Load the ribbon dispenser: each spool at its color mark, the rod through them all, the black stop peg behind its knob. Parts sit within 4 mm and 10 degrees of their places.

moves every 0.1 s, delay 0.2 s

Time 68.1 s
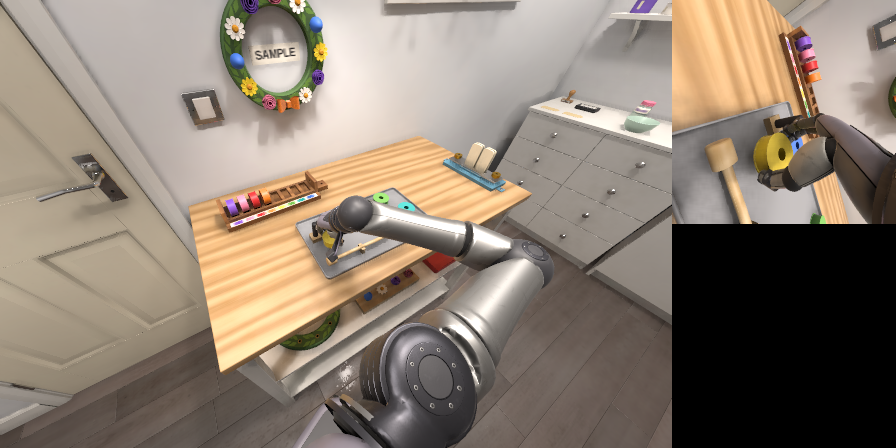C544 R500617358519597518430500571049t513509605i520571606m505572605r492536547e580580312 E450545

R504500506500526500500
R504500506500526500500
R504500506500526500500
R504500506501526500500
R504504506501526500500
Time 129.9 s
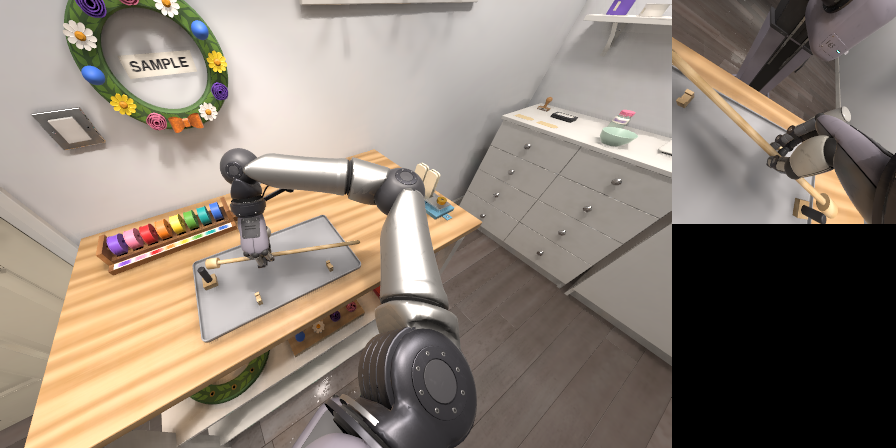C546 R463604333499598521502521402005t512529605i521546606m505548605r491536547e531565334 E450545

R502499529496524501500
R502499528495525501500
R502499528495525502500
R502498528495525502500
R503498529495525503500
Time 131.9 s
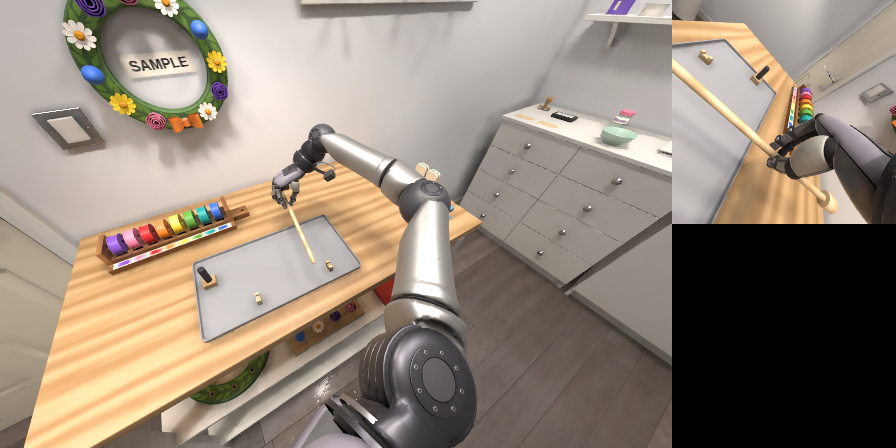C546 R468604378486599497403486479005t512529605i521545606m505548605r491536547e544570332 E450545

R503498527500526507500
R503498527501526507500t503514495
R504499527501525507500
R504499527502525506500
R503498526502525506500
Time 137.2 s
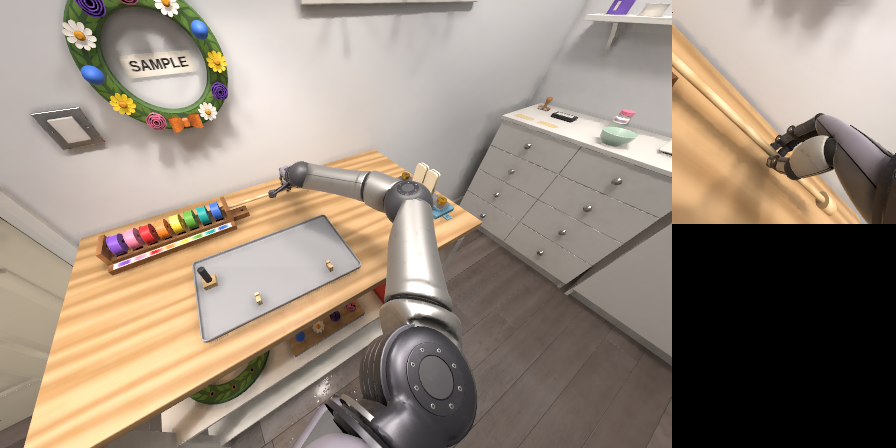C546 R459617411483594530459466585005t513529605i521545606m505547605r491536547e536571334 E450545

R493499495
R493499495
R493499495
R492499495
R492499495
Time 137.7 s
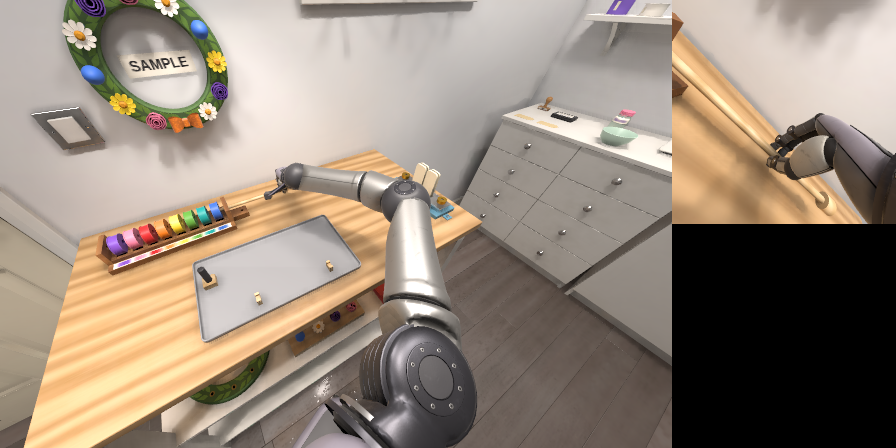C546 R456617410483594530459466585005t513529605i521545606m505547605r491536547e535571334 E450545

R492499495
R493498495
R493498495
R493498495
R493499495
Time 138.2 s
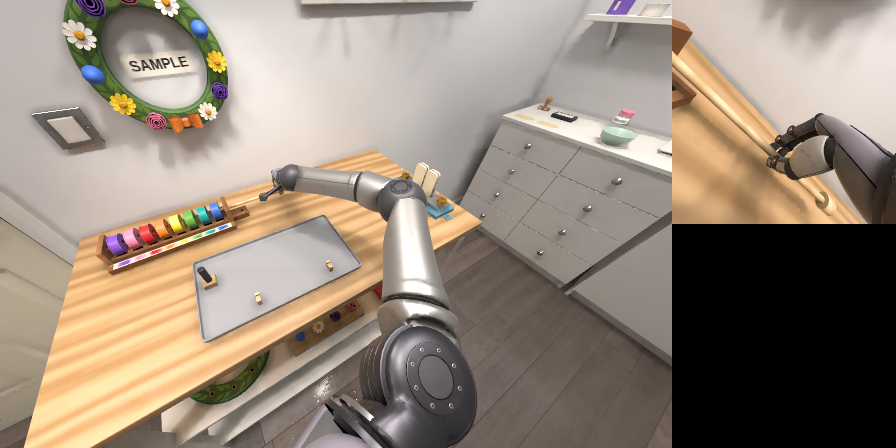C546 R453617408483594530459466585005t513529605i521545606m505547605r491536547e533570335 E450545

R493499495
R493499495i498492497
R493499495
R493499495
R493499495
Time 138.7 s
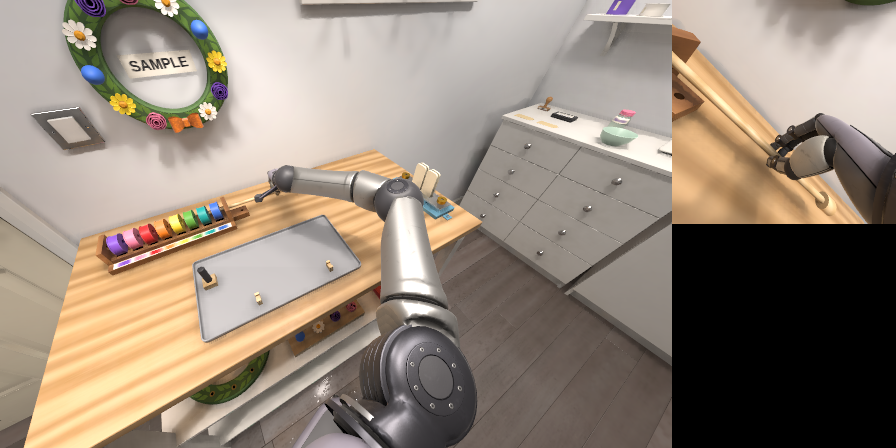C546 R451617407483594530459466585005t513529605i521546606m505547605r491536547e531570335 E450545

R493499495e496504501
R493499494
R493499494
R493499494
R492498495
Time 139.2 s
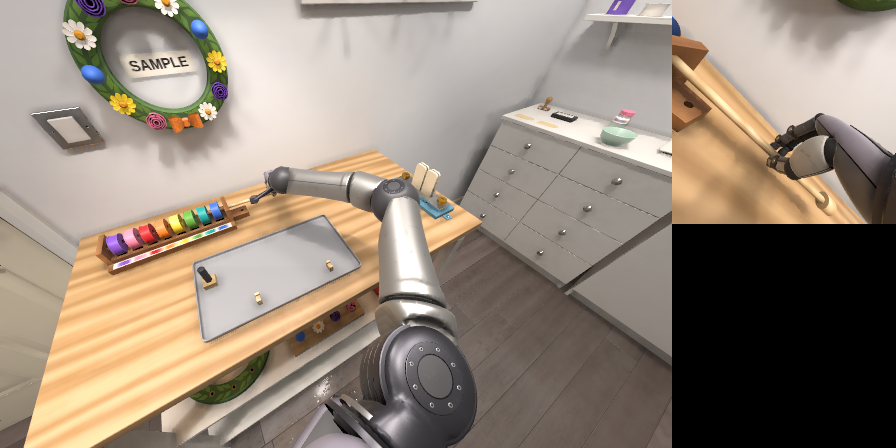C546 R448617405483594530459466585005t513529605i521546606m505547605r491536547e530571335 E450545

R492498495
R493498495
R494499495
R493499494
R493499494
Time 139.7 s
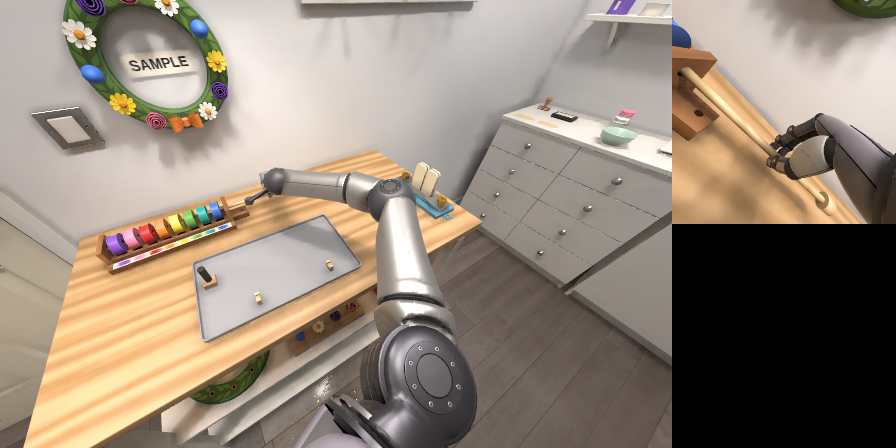C546 R445616404483594530459466585005t513529605i521546606m505547605r491536547e528571335 E450545

R493499494
R493498495
R493498495
R493498495
R493499495
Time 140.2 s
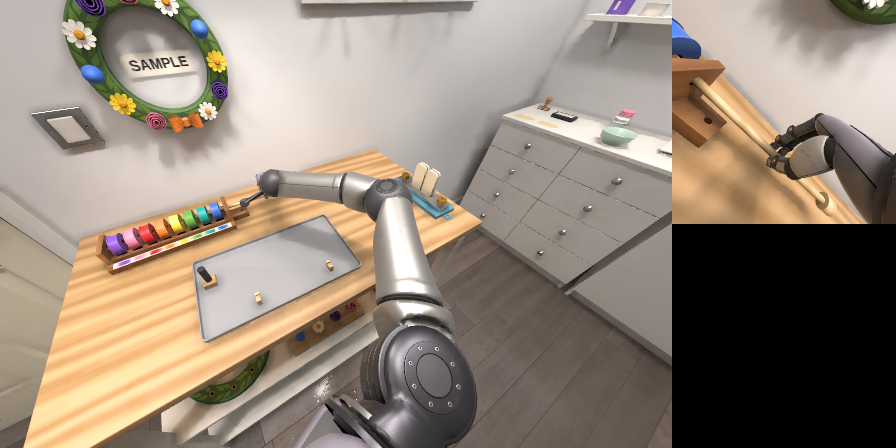C546 R442616402483594530459466585005t513529605i521546606m505547605r491536547e526570335 E450545

R493499494
R493499494
R493499494
R493499495
R493499495
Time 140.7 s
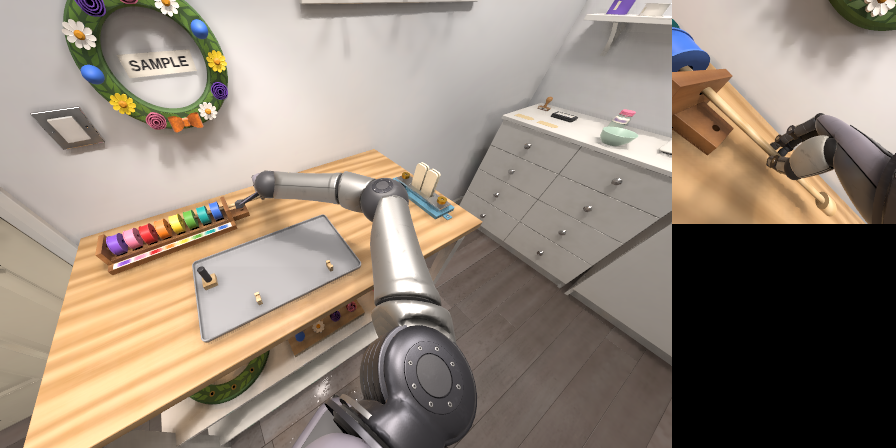C546 R440616400483594530459466585005t513529605i521546606m505547605r491536547e524570335 E450545

R493499495
R493498495
R493498494
R493498494
R493499494
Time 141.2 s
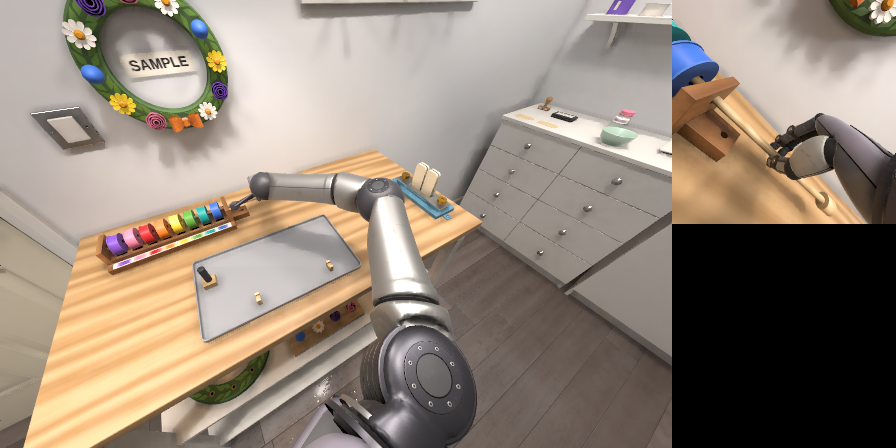C546 R437616399483594530459466585005t513529605i521546606m505547605r491536547e522570335 E450545

R493499495
R493499495
R493499495
R493499495
R493499495
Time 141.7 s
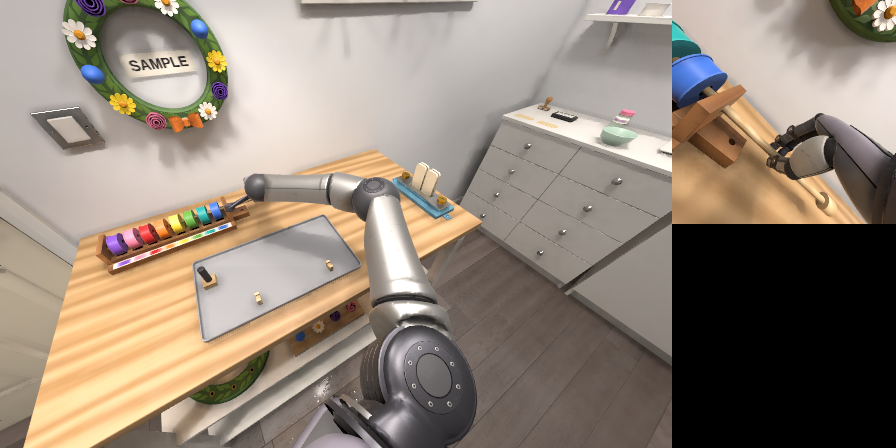C546 R434616397483594530459466585005t513529605i521546606m505547605r491536547e520570335 E450545

R493499495
R493499494
R493498494
R493498494
R493498495
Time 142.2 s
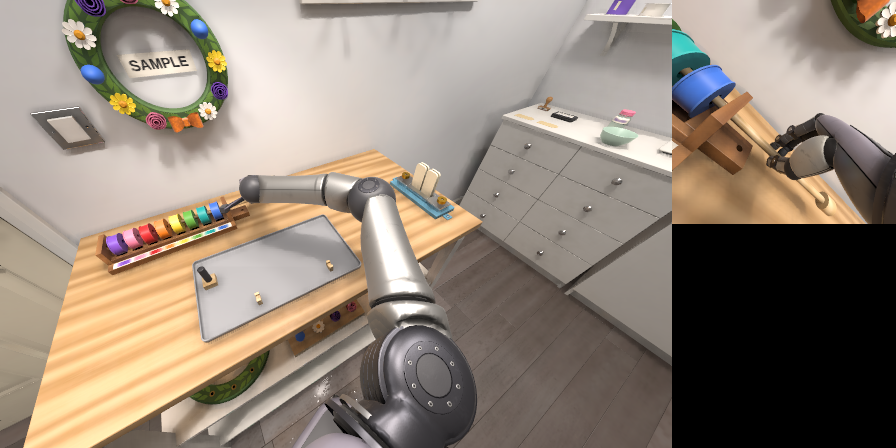C546 R431616395483594530459466585005t513529605i521546606m505547605r491536547e518569335 E450545

R494499495
R494499495
R493499494
R493499494
R493499495
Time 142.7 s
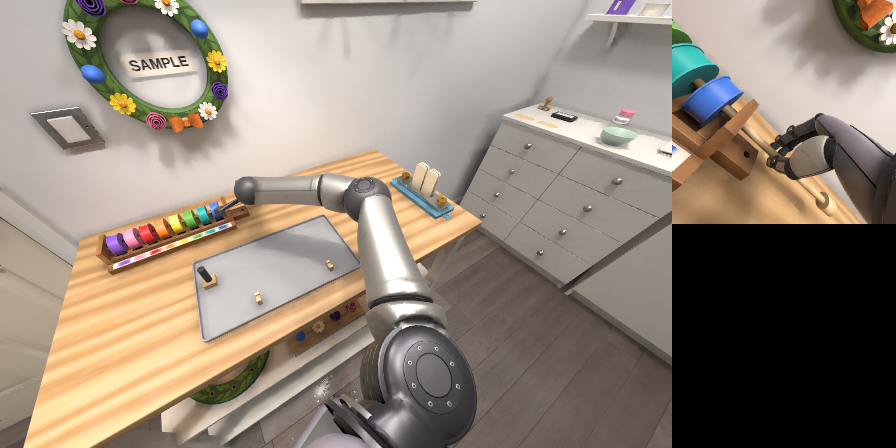C546 R429616394483594530459466585005t513529605i521546606m505547605r491536547e516569335 E450545

R493499495
R493499495
R493498494
R493498494
R493498494
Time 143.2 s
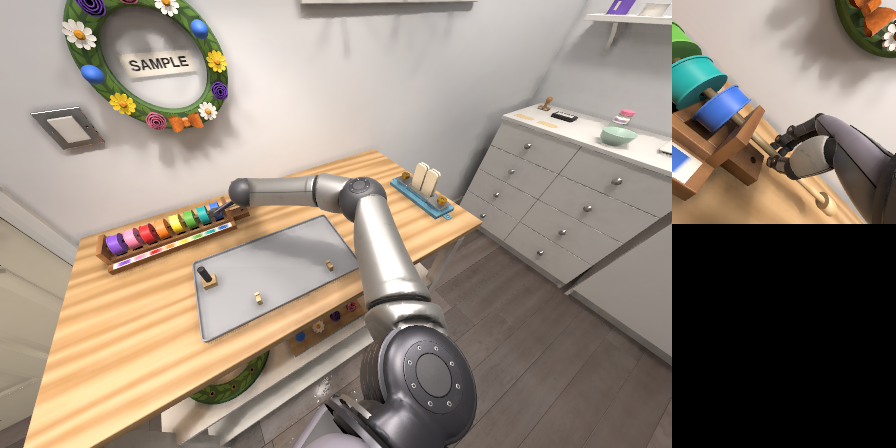C546 R426616392483594530459466585005t513529605i521546606m505547605r491536547e514569335 E450545

R493499495
R493499495
R493499495
R493499494
R494499495
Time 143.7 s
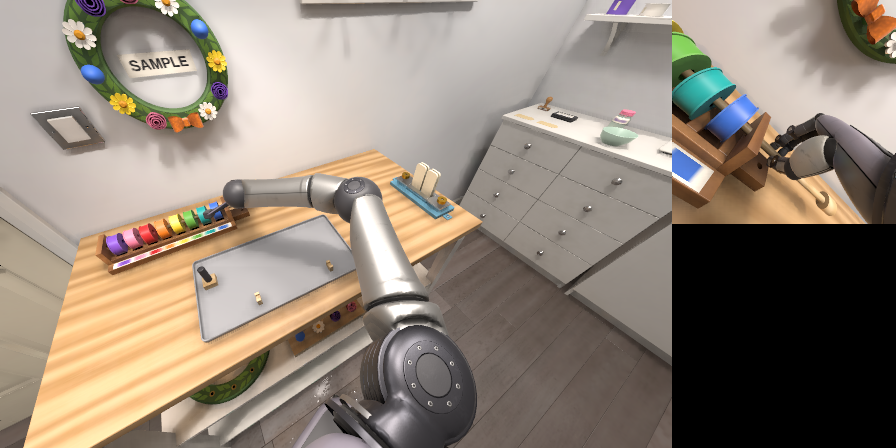C546 R424616391483594530459466585005t513529605i521546606m505547605r491536547e512569334 E450545

R494499495
R494498495
hold
hold
hold
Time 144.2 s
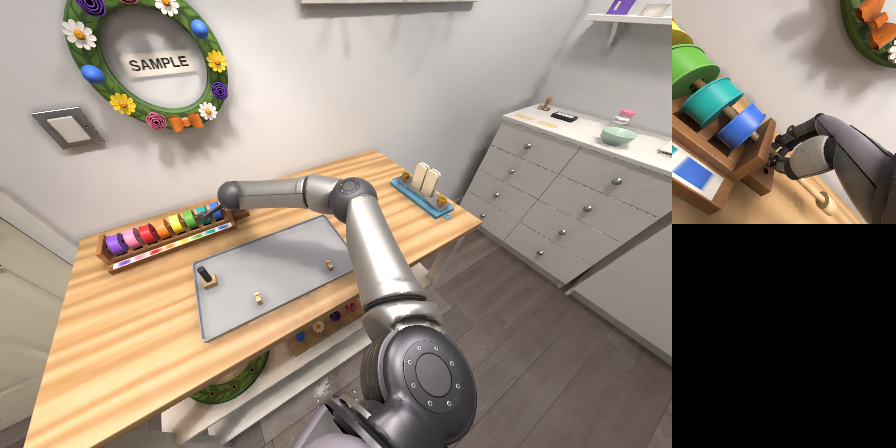C546 R421616389483594530459466585005t513529605i521546606m505547605r491536547e510569334 E450545

hold
hold
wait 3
R501498498
hold
hold
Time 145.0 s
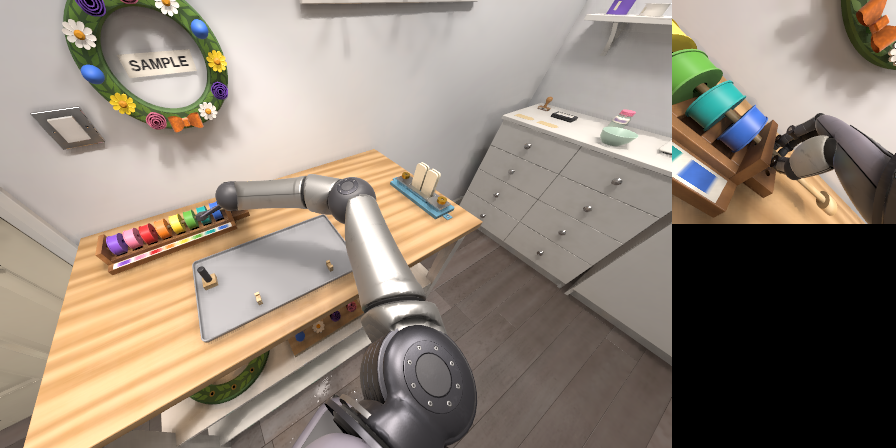C546 R421616389483594530459466585005t513529605i521546606m505547605r491536547e509569334 E450545

R500498499
hold
hold
hold
hold
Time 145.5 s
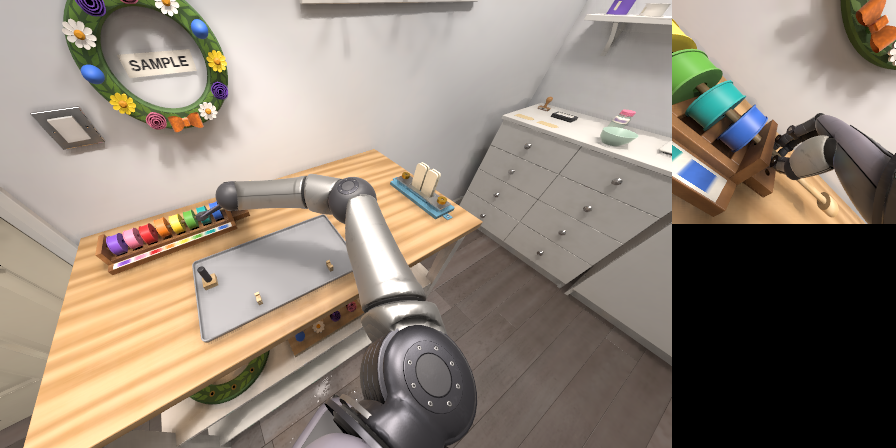C546 R421616389483594530459466585005t513529605i521546606m505547605r491536547e510569334 E450545

hold
Rt502514496
Rt501507498i499496499m500498499
Rt501500500i500501500m500501500
Rt501498500i500502500m500502500
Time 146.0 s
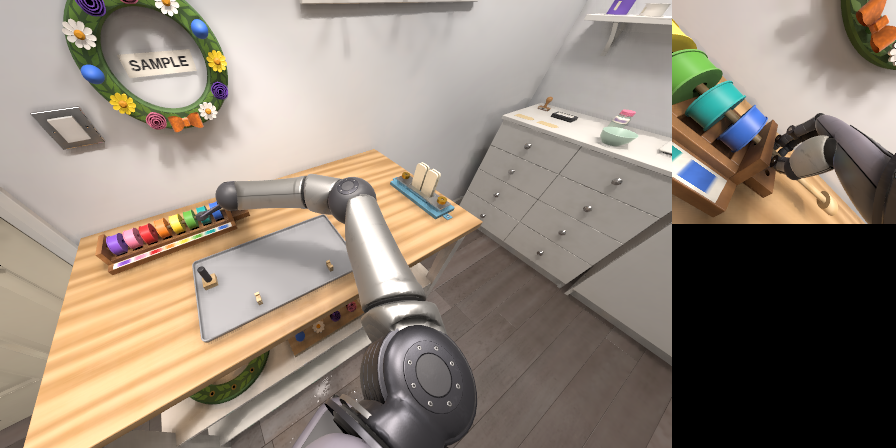C546 R421616389483594530459466585005t512529605i521546606m505548605r491536547e509569334 E450545

Rt501497500i500503500m500503500
Rt500497500i500504500m500504500
Rt500494500i500510500m500507500r500499502
Rt500496500r500498505
Ri499505500r500498507
